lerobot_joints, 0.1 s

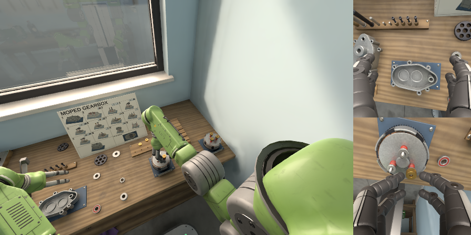R joints -12 -8 97 4 123 144 -147, 449 -122 110, -31 -6 -95, 20 -98 0, 24, tips 19 -20 146, 18 20 147, -18 20 146, -18 -20 146. L joints 26 -28 83 63 146 112 -152, 512 394 165, 40 15 -91, 3 -99 -15, 126, tips 18 74 147, 18 -74 147, -18 -74 147, -18 74 147. Torso joints 779. Base. Camera 107 -32 767, 64 -28 -72, -41 -91 0
{"right_j1.pos": -11.5, "right_j2.pos": -8.1, "right_j3.pos": 96.6, "right_j4.pos": 4.3, "right_j5.pos": 123.0, "right_j6.pos": 144.0, "right_j7.pos": -147.1, "right_grip.pos": 19, "right_thumb_x.pos": 18.5, "right_thumb_y.pos": -20.0, "right_thumb_z.pos": 146.3, "right_index_x.pos": 18.4, "right_index_y.pos": 20.4, "right_index_z.pos": 146.7, "right_middle_x.pos": -18.4, "right_middle_y.pos": 19.8, "right_middle_z.pos": 146.1, "right_ring_x.pos": -18.4, "right_ring_y.pos": -19.9, "right_ring_z.pos": 146.4, "left_j1.pos": 25.7, "left_j2.pos": -28.5, "left_j3.pos": 82.7, "left_j4.pos": 62.7, "left_j5.pos": 145.8, "left_j6.pos": 112.1, "left_j7.pos": -152.0, "left_grip.pos": 100, "left_thumb_x.pos": 18.4, "left_thumb_y.pos": 74.0, "left_thumb_z.pos": 146.6, "left_index_x.pos": 18.4, "left_index_y.pos": -74.1, "left_index_z.pos": 146.5, "left_middle_x.pos": -18.4, "left_middle_y.pos": -74.1, "left_middle_z.pos": 146.5, "left_ring_x.pos": -18.4, "left_ring_y.pos": 74.1, "left_ring_z.pos": 146.5, "t1.pos": 779.3, "forward.pos": 0.0, "left.pos": 0.0, "turn_left.pos": 0.0}

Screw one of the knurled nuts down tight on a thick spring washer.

{"right_j1.pos": -14.6, "right_j2.pos": -9.8, "right_j3.pos": 96.7, "right_j4.pos": 6.1, "right_j5.pos": 118.4, "right_j6.pos": 142.1, "right_j7.pos": -164.8, "right_grip.pos": 20, "right_thumb_x.pos": 18.5, "right_thumb_y.pos": -20.0, "right_thumb_z.pos": 146.2, "right_index_x.pos": 18.4, "right_index_y.pos": 20.5, "right_index_z.pos": 146.7, "right_middle_x.pos": -18.4, "right_middle_y.pos": 19.9, "right_middle_z.pos": 146.1, "right_ring_x.pos": -18.4, "right_ring_y.pos": -19.7, "right_ring_z.pos": 146.3, "left_j1.pos": 25.7, "left_j2.pos": -28.5, "left_j3.pos": 82.7, "left_j4.pos": 62.7, "left_j5.pos": 145.8, "left_j6.pos": 112.2, "left_j7.pos": -152.0, "left_grip.pos": 100, "left_thumb_x.pos": 18.4, "left_thumb_y.pos": 74.0, "left_thumb_z.pos": 146.6, "left_index_x.pos": 18.4, "left_index_y.pos": -74.1, "left_index_z.pos": 146.5, "left_middle_x.pos": -18.4, "left_middle_y.pos": -74.1, "left_middle_z.pos": 146.5, "left_ring_x.pos": -18.4, "left_ring_y.pos": 74.1, "left_ring_z.pos": 146.5, "t1.pos": 779.3, "forward.pos": -0.1, "left.pos": 0.0, "turn_left.pos": 0.0}
